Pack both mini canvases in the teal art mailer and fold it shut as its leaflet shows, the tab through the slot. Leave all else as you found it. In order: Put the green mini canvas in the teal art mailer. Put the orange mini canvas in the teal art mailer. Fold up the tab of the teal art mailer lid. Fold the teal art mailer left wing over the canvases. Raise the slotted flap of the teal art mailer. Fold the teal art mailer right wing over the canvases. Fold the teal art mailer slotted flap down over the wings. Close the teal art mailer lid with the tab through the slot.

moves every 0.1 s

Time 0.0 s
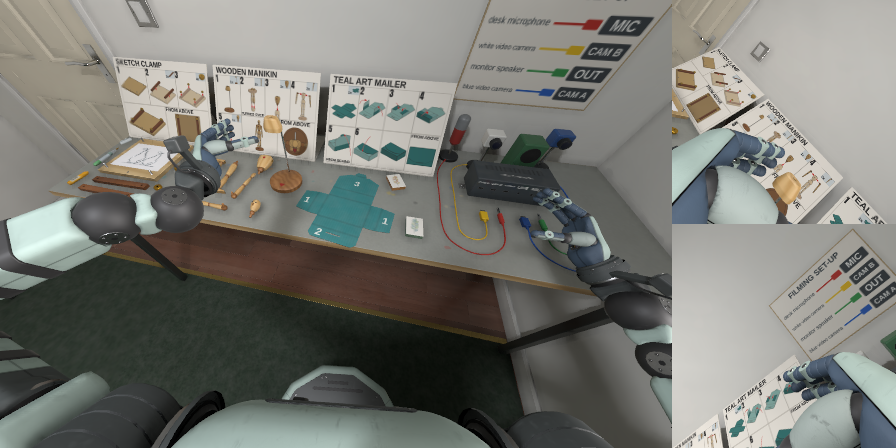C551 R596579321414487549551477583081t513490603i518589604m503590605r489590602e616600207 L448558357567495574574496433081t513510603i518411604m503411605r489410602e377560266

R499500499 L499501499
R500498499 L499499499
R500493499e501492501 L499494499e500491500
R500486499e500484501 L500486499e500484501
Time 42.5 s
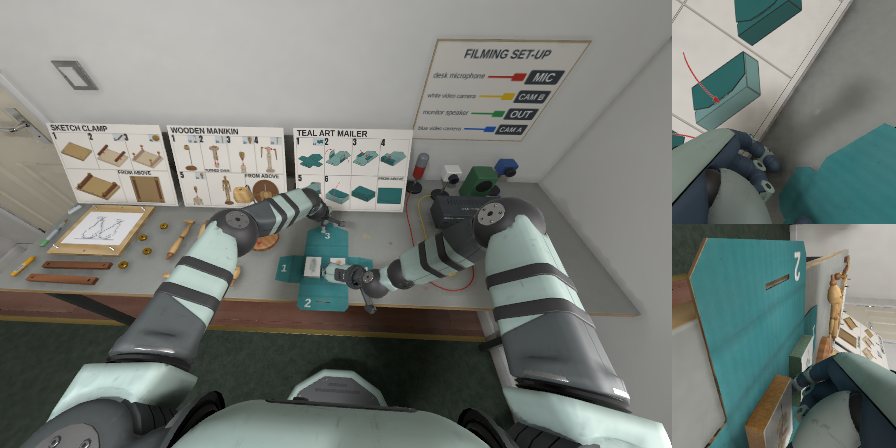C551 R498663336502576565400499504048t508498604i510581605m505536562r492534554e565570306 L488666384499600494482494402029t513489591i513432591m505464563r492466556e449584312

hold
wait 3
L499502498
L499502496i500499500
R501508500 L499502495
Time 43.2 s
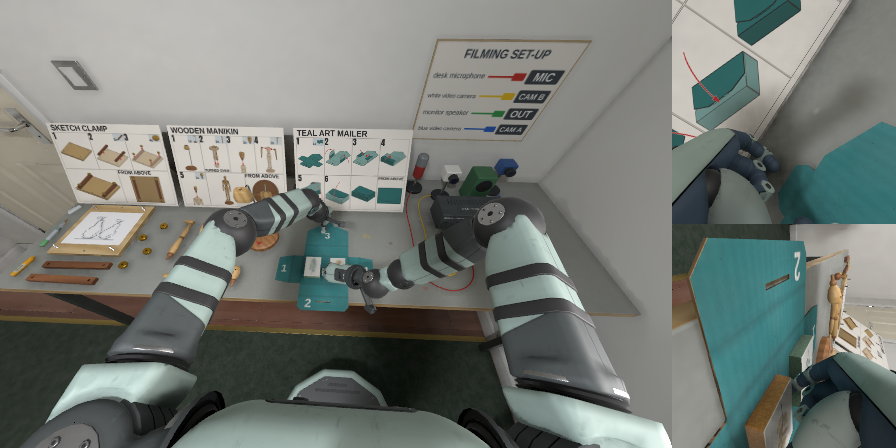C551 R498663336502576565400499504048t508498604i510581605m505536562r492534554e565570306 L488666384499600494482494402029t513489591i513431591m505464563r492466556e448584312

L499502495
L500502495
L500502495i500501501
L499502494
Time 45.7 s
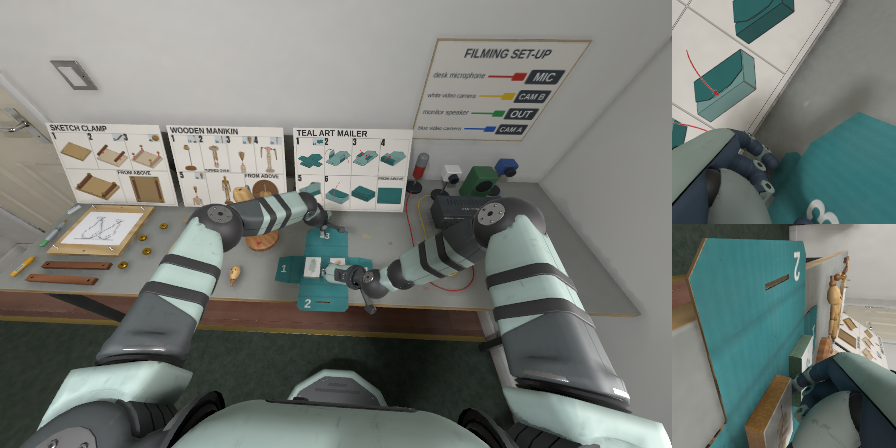C551 R498663336501576565400498504048t507498604i509581605m505536562r492534554e565570305 L487665378499600495483495402031t513489591i512428592m505464563r492466556e443581312

L500501495507501499500i501512498
L500501495513500497500
R502507501 L500501493513500497500i502513497
L500501492511500498500
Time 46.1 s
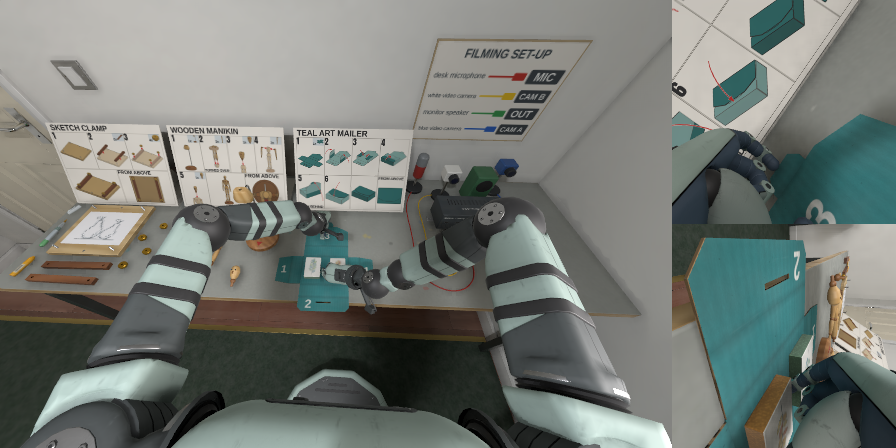C551 R498663336501576565400498504048t507498604i510581605m505536562r492534554e566570305 L487664378502599511483512402031t513490591i512429592m505464563r492466556e437581312

L500501493509501498500i502513497
L500502492508501498500i502513497
L500504491505501499500
R502508501 L500506491503501500500
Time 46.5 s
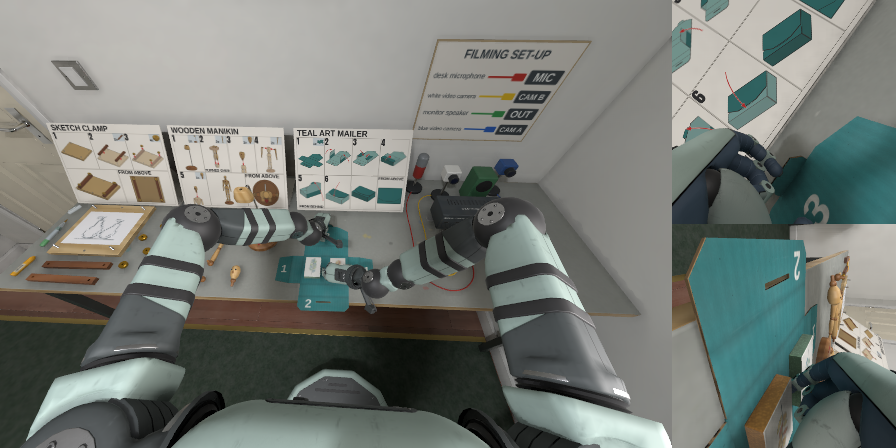C551 R498663336501576565400499504048t508498604i510581605m505536562r492534554e566570306 L487663377504598521483522404026t513490591i514439589m505464563r492466556e433581312

Li500502500
L500502499i499494502
Lt499501500i498491503
Li499492502
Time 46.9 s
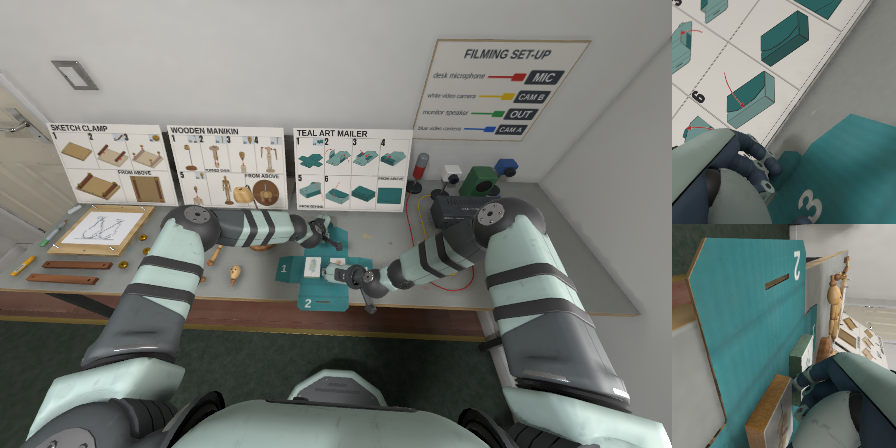C551 R498663336501576565400498504048t507498604i510581605m505536562r492534554e565571306 L487664375504597522483523404027t512489591i513435591m505464563r492466556e432581311

Lt499502500
hold
L500499501498500500500
L500496502496500501500t501502499
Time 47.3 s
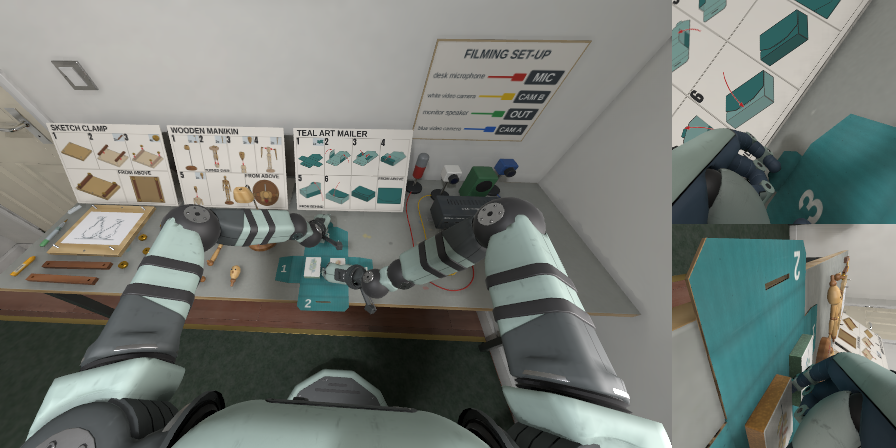C551 R498663336501576565400498504048t507498604i510581605m505536562r492534554e565571306 L487664376504598520483521404030t512490591i513432591m505464563r492466556e433581311

L500493507493500501500t501501500
L500493511490500502500t501500500
L501496514490500502500
L501501514491500502500
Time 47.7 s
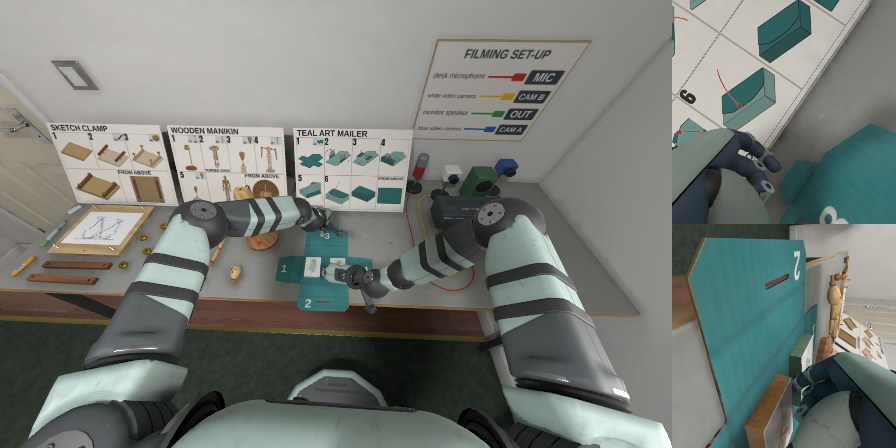C551 R498663336501576565400498504048t507498604i510581605m505536562r492534554e565571306 L487661379502600509482509402030t513490591i513432591m505464563r492466556e437579312

L501507509493500501500
L501510504494500501500
L500509501
L500505500
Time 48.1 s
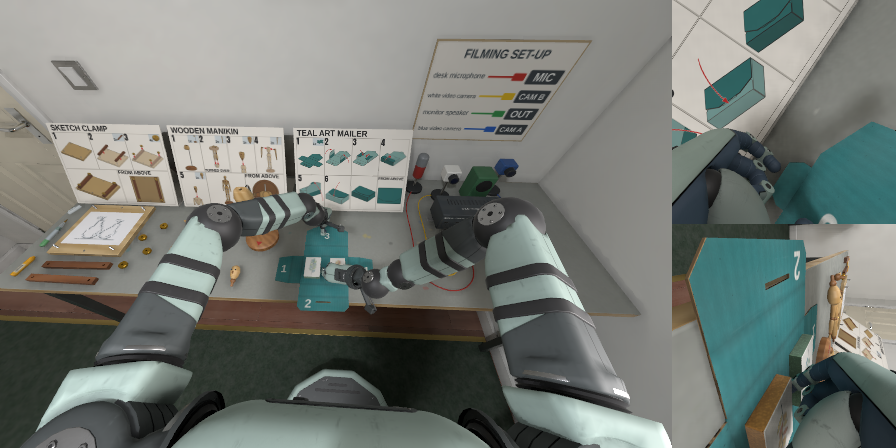C551 R498663336501576565400498504048t507498604i510581605m505536562r492534554e565570306 L488664381500600500482500402030t513490591i513432591m505464563r492466556e442581312

hold
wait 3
L500502501
hold
hold
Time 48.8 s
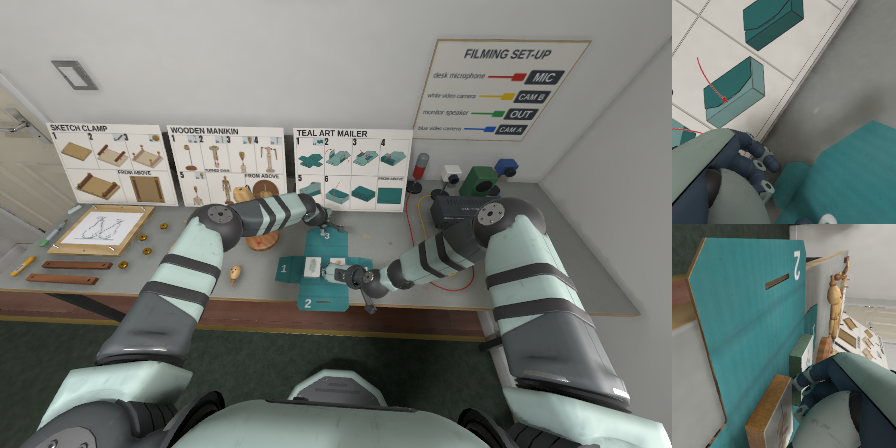C551 R498663336501576565400498504048t507498604i510581605m505536562r492534554e565571306 L488665381500600501482501402030t513490591i513432591m505464563r492466556e443581312

hold
L501501493507500499500
L501501486515500498500e474501498
L499500487515499497500e477501498
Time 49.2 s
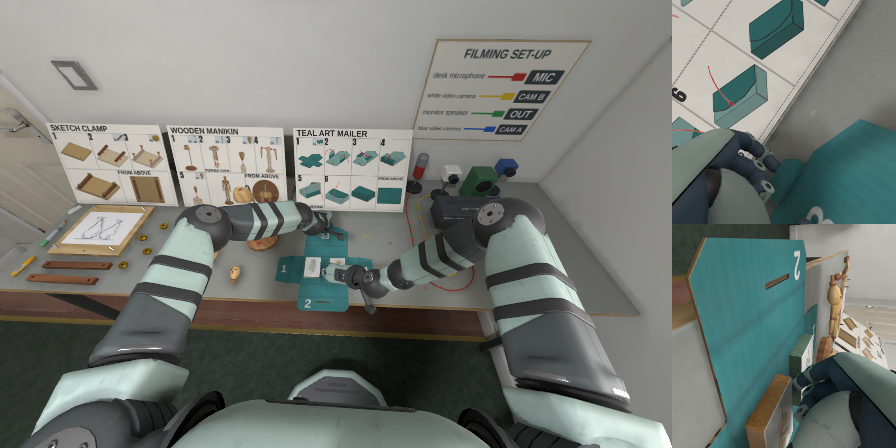C551 R498663336501576565400499504048t507498604i510581605m505536562r492534554e565571306 L488664378502599514482514403030t513490591i513431591m505464563r492466556e438581312

L499500492510499498500e485502498
L500501494506500499500e492500499
L499502495503500499500
L499502496
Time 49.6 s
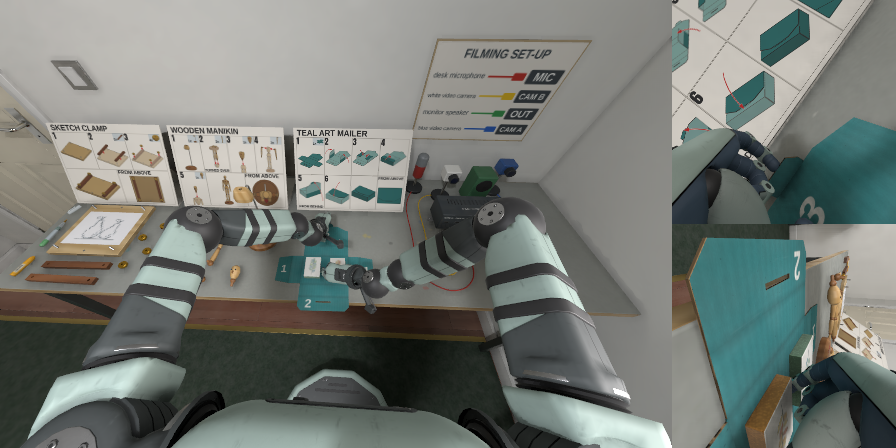C551 R498663336501576565400498504048t507498604i510581605m505536562r492534554e565570306 L488664376504598522483522404031t513490591i513431591m505464563r492466556e433582311

hold
hold
hold
L500501498496500501500
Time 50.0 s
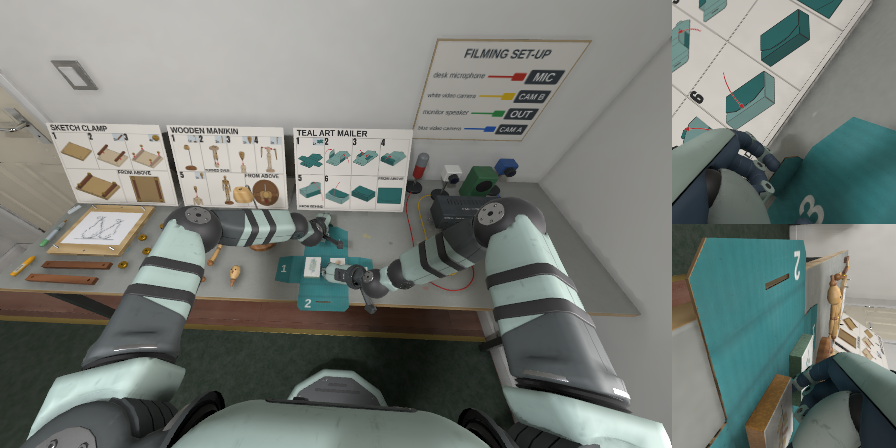C551 R498663336501576565400498504048t507498604i510581605m505536562r492534554e565570306 L488664376504598521483521404031t513490591i513431591m505464563r492466556e433582311

L500500496491500502500i500502500
L500500496489500502500
L500502496489500502500
L500503496488500502500
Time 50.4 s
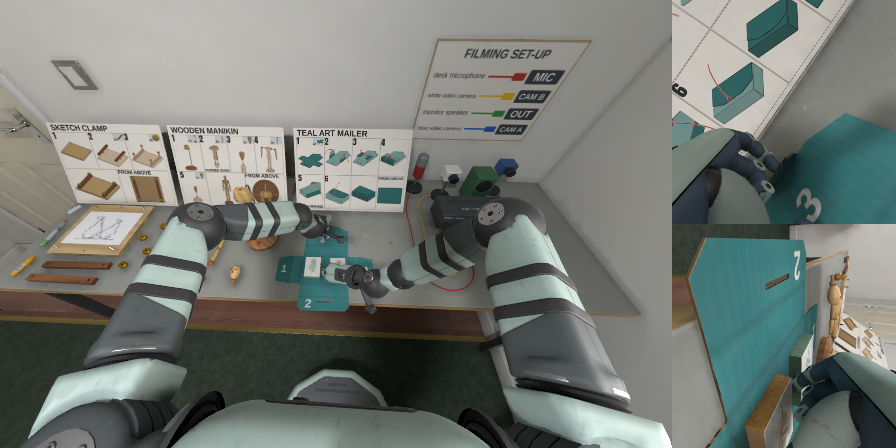C551 R498663336501576565400498504048t507498604i510581605m505536562r492534554e565570306 L488664374501600506483506402030t513490591i513431591m505464563r492466556e435580312

L500503497488500503500
L500504498490500502500
L500504499493500501500i500501500
hold
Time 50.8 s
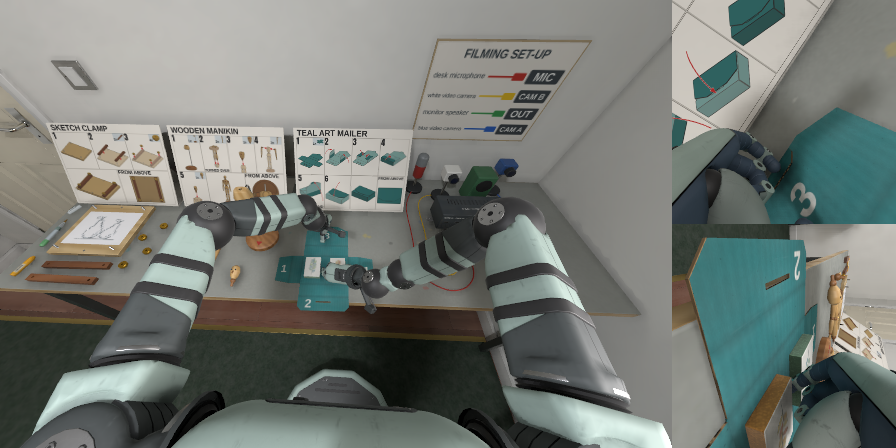C551 R498663336501576565400498504048t507498604i510581605m505536562r492534554e565570306 L488664373499600493483493402030t513490591i513432591m505464563r492466556e440580312

hold
L500500503i499500500
L500498508
L500497513
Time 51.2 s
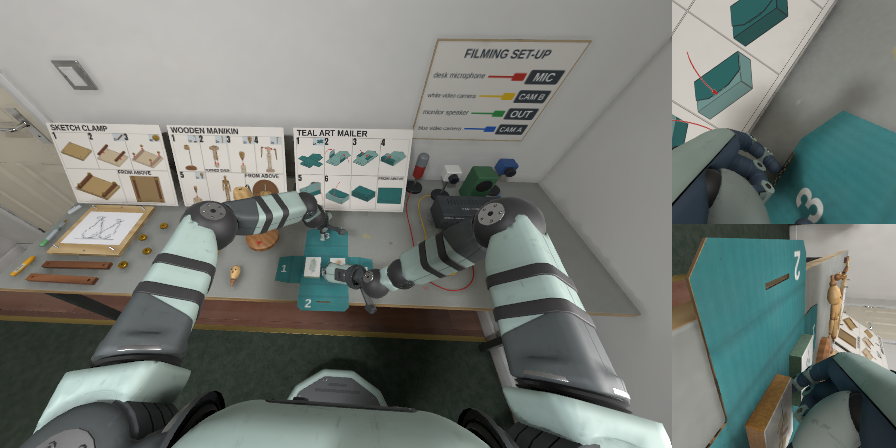C551 R498663336501576565400498504048t507498604i510581605m505536562r492534554e565570306 L488664375499600493483493402030t513490591i513432591m505464563r492466556e441580312

L501498515
L501502512i500499500
L500506508
L500508503
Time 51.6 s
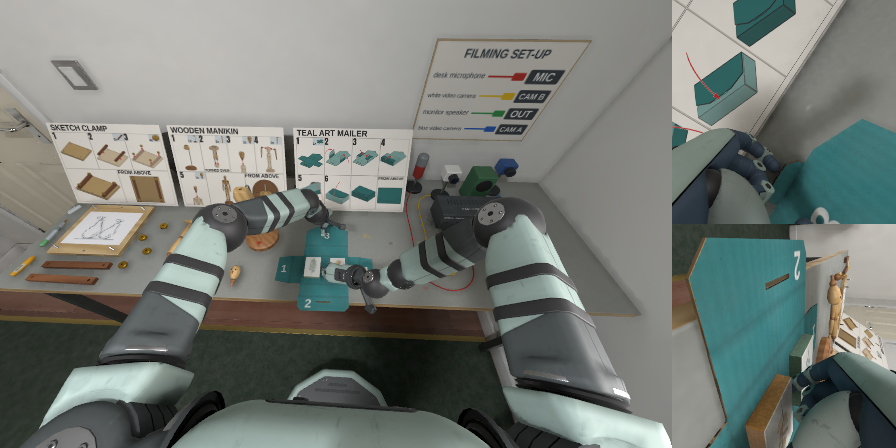C551 R498663336501576565400498504048t507498604i510581605m505536562r492534554e565570306 L488665380499600493483493402030t513490591i513432591m505464563r492466556e445581312

L500507499
L500504495
L500504490
L499504488
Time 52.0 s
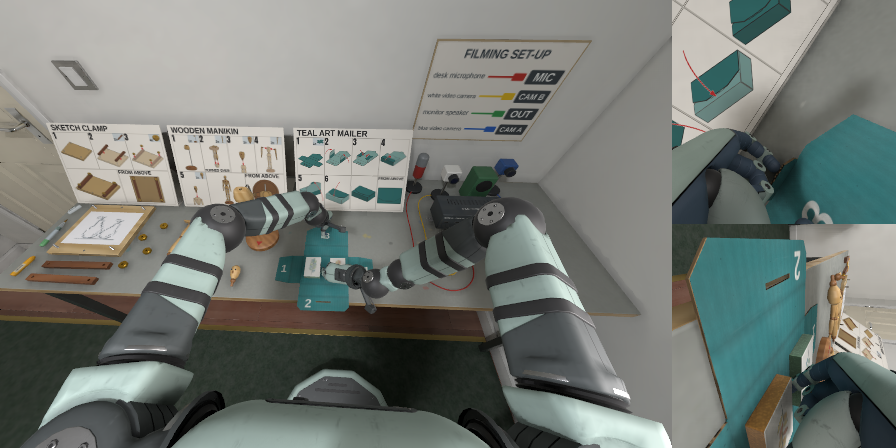C551 R498663336501576565400498504048t507498604i510581605m505536562r492534554e565570306 L488666377499600493483493402030t513490591i513432591m505464562r492466556e444581313

L499503488
L499501493
L500500497
L500499499
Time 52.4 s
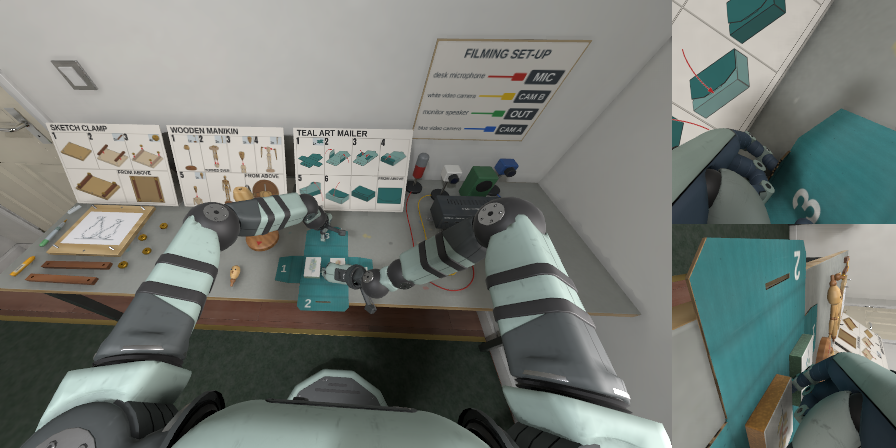C551 R498663336501576565400498504048t507498604i510581605m505536562r492534554e565570306 L488665375499600493483493402031t513490591i513430591m505463563r492466556e442580312

L500496499i500502500
L500492498
L499487498
L499482496i500503500
